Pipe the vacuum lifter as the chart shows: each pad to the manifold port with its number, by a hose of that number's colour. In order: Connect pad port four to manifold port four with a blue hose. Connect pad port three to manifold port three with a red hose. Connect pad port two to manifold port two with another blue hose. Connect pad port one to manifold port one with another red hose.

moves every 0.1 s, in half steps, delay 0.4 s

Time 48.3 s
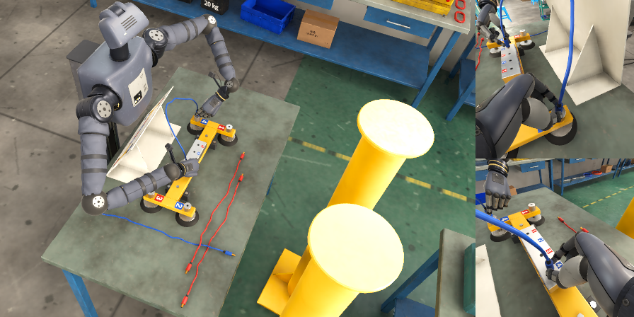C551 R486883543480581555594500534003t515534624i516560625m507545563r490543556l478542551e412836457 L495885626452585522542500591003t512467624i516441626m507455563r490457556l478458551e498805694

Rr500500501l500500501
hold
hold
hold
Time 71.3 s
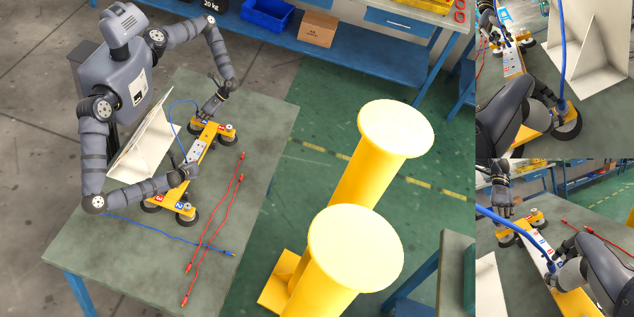C551 R486884543476570567594500534015t515526624i516568625m507543568r490541560l478540554e411837457 L497888625458588520542500591015t515474624i515432625m506456574r490459566l478461560e497806694

Rr500499501l500500502
R500496498r500499501 L502496500
R506482482r500499501 L508480497
R513466465 L519462490500498498500
R525452448499502494500 L532448479501496494500
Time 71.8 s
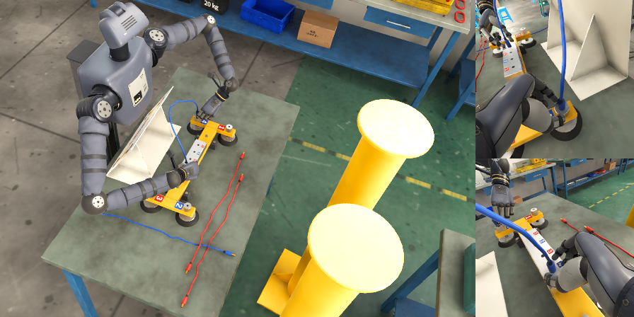C551 R486884543476570567594500534016t515525624i515569625m506543574r490541565l478539558e411837457 L497888625458588520542500591015t515474624i515432625m506456574r490459566l478461560e497806694

R534448439497506488500e490464481 L543444470499494488500
R542456438494512479500 L544464466498490480500
R548466442491518473500 L542488464499486472500
R549472447489520471500 L540502464497484468500
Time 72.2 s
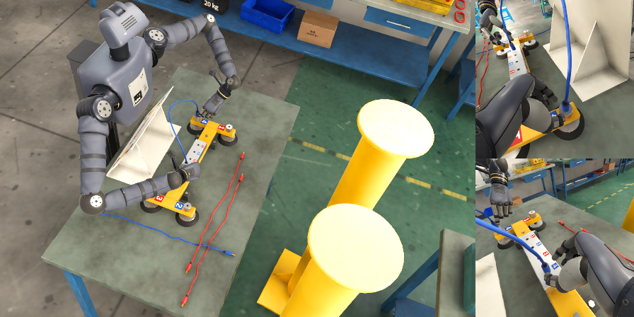C551 R488879538476570567594499534015t515525624i515568625m506543574r490540566l479539559e410834456 L499882624458589519541499591015t515474624i515432625m506456574r490459566l478461560e497804695

R551472449489520469500 L538504462497484466500
R551474449487520469500 L538504462497484468500
R549476447487520469500 L538504460497484468500e509490495
R549476449489520467500 L538506462497484468500
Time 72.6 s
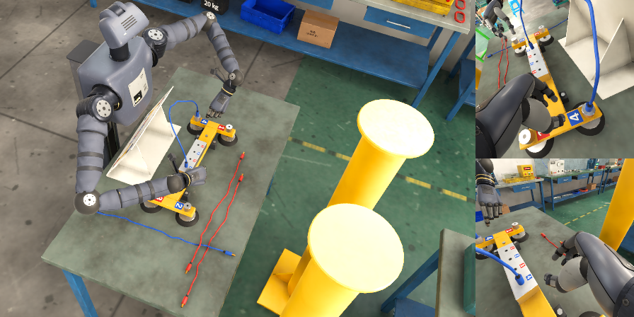C551 R498871525495576565596485524015t515525624i515568625m506543574r490540566l479539559e407828453 L509877616472595516533494594015t515474624i515432625m506456574r490459566l478461560e498802694

R551476449489520467500 L538506462497486466500
R551476449489520469500 L538504462497486466500
R551476449489520469500 L538504462497484468500
R551478449489520469500 L538506462497484468500
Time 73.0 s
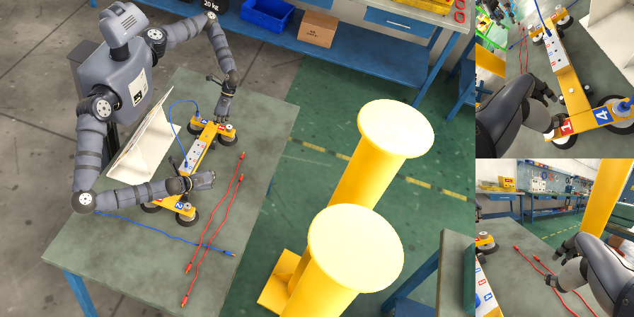C551 R511865513522580556593465513015t515525624i515568625m506543574r490540566l479539559e405826452 L519878608494599512520489597015t515474624i515432625m506456574r490459566l478461560e499801693

R549480447487520471500 L538508462497484468500
R546480440485522472500 L538508462497484468500
R539486431482526478500 L538506462497484468500
R524494424479528488500 L538506463497480468500
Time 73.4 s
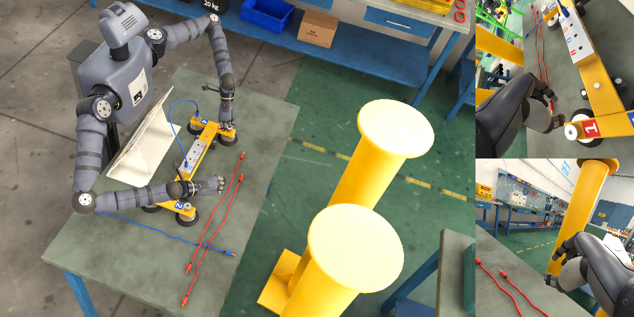C551 R523859501548575544583444504015t515525624i515568625m506543574r490540566l479539559e405828452 L528879599517598511506488599015t515474624i515432625m506456574r490459566l478461560e502801690

R506502420478528500500 L536508465499478470500
R487510426477528510500 L531506469499476472500
R472518435480526520500 L529504473499472474500
R463522442481524526500 L526504476500470478500
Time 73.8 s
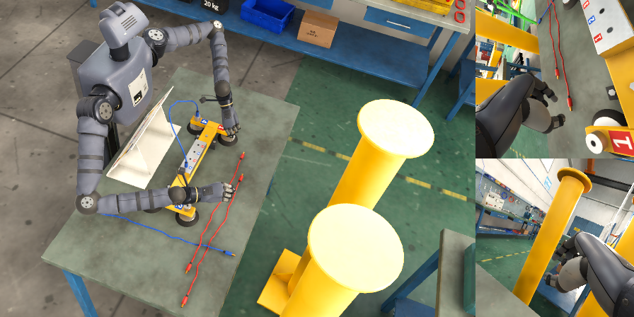C551 R532856487567569526572431498015t515525624i515568625m506543574r490540566l479539559e405839459 L537880591538592512491490599015t515474624i515432625m506456574r490459566l478461560e506806684

R459522450483522528500 L524504480500468480500e517536451
R458524452485520529500 L520504484500468484500e515532453
R458526452485520529500 L515504487499466488500e512530455
R458526454483520530500 L511502493499466490500e510528455
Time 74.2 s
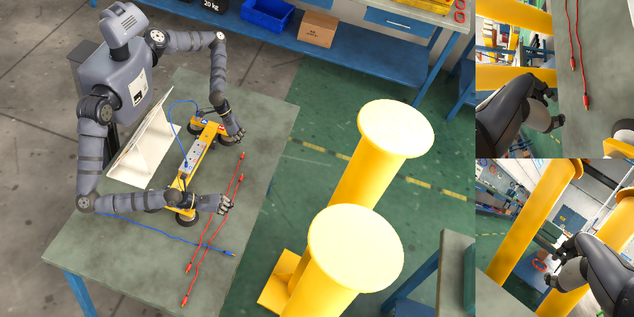C551 R528859469561579499579439494015t515525624i515568625m506543574r490540566l479539559e400848466 L545881584552582521468496595015t515474624i515432625m506456574r490459566l478461560e511817674

R458526454483520530500 L509500495499464490500e508528457
R458524452483522528500 L506500497497464492500e506526456
R458528452483522527500 L506502497497464494500
R458538452481522528500 L508502497499466492500
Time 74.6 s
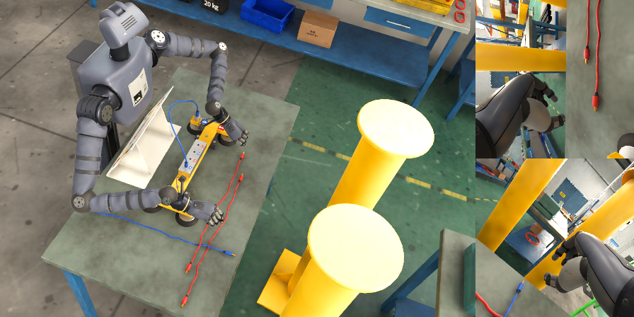C551 R519864460544588484588454488015t515525624i515568625m506543574r490540566l479539559e398848465 L548882582554578532448500586015t515474624i515432625m506456574r490459566l478461560e513822667

R458550452481522528500 L508506497499466492500
R464570456486518525500 L508524497499466492500
R469590463488514519500 L508544497499466492500
R475598471490512515500 L506568499499474494500
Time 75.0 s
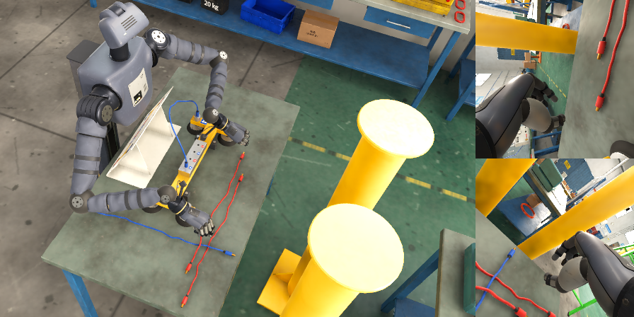C551 R509871448521592467593471478015t515525624i515568625m506543574r490540566l479539559e397846464 L550881582548576544428506569015t515474624i515432625m506456574r490459566l478461560e514827657

R480594478493508511500 L504580498500482496500e484536462
R487574487495506508500 L502568500500490498500e487526471
R491550493498504504500 L502546500498494498500e490518483
R496524498 L500524500
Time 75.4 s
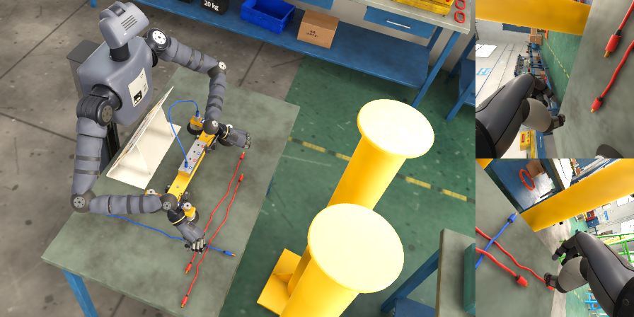C551 R501887439501590456593484468015t515525624i515568625m506543574r490540566l479539559e397848466 L551888581540574554413511549015t515474624i515432625m506456574r490459566l478461560e513835647

hold
R500500500
hold
hold
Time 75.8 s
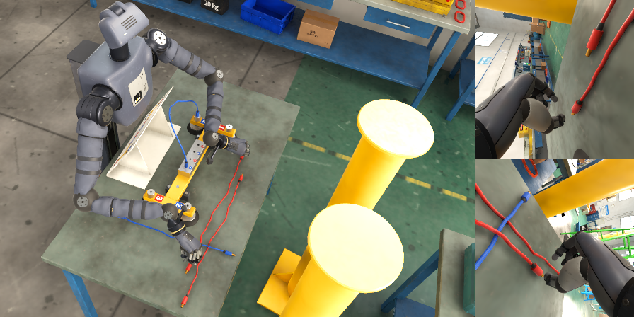C551 R498901436494589454593488465015t515525624i515568625m506543574r490540566l479539559e398853471 L551902581537574557410512542015t515474624i515432625m506456574r490459566l478461560e510841641

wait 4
R499514494500506500500 L502512500500494500500
R497530490500510500500 L502526500500486500500
R499536492500508500500 L502536500500486500500
R499532494498506500500 L502538500500488500500
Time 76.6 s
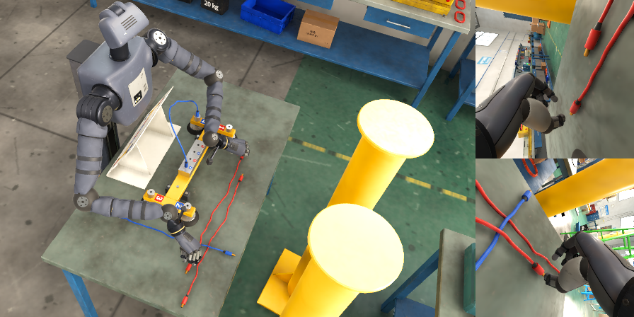C551 R498901436495589454593488465015t515525624i515568625m506543574r490540566l479539559e398853471 L551901581537574557410512542015t515474624i515432625m506456574r490459566l478461560e510841641

R498528498 L500534500
R498524502500500500500 L500526500500498500500
R500514502 L500514502
Lt502501500
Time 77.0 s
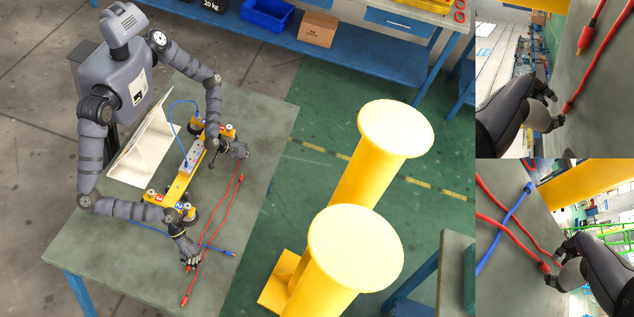C551 R497908434492589454591487460015t515525624i515568625m506543574r490540566l479539559e400856474 L552908581531574560407512533015t515474624i515432625m506456574r490459566l478461560e508845636

R500510498t502499501 Lt503502501
Lt504503501
Rt503499501
R500506498 L502504502t505503501
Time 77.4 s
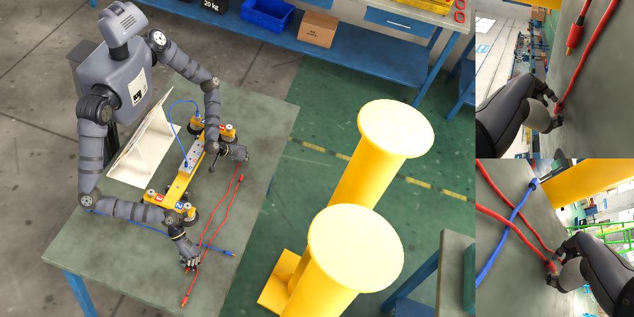C551 R497910434492589454591487460014t513527624i515568625m506543574r490540566l479539559e400857475 L551911581531574560406512532013t513472624i515432625m506456574r490459566l478461560e506846634

R500502498t503503501i500496500 L502500502t504498501i500504500
Rt502504500i500495500 Lt503497500i500505500
R498502498t502506500i501495500 Lt502495500i500505500
Rt502506500i501495500 Lt502495500i501505500
Rt501505500i500495500 Lt502495500i501505500
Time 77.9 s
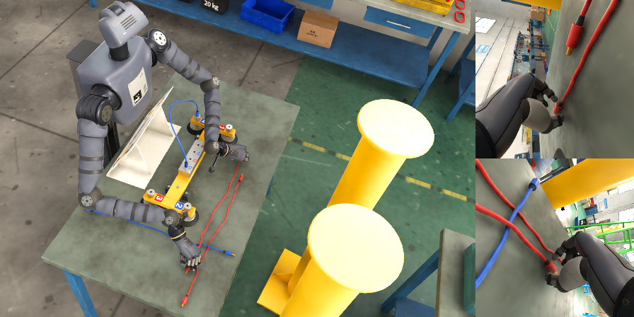C551 R497910434492589454591488460014t513526624i515568625m506543574r490540566l479539559e400857475 L551911581530574560406512532013t513472624i515433625m506456574r490459566l478461560e507846635

Rt501505500i500495500 Lt501495500i500505500
Rt501506500 Lt502495500i500501500
Rt502508497i501492497m500500499 Lt502492497i501508497r500500499l501500499
Rt503516494i503484494m500500497r500500497l500500497 Lt503484494i503516493m500500497r500500497l501500497
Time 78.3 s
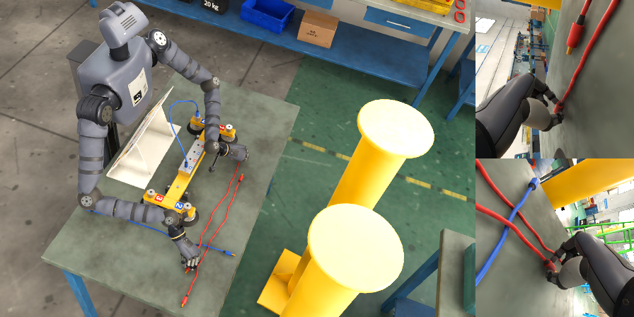C551 R497910434492589454591488460006t514532625i516562626m506543574r490540566l479539559e400857474 L551911582530574560406512533006t513469624i516439626m506456574r490459566l478461560e507846635

Rt503519492i504480492l501500497 Lt503481493i503520492
Rt502512496i502488496m500500497r500500497 Lt503488496i502512496m500500497r500500497l500500497
Rt501509497i500490496m500500497r500500497l501501498 Lt502491497i501509497m500500497r500500497
Rt502509498m500500497l500500498 Lm500500497l500500498
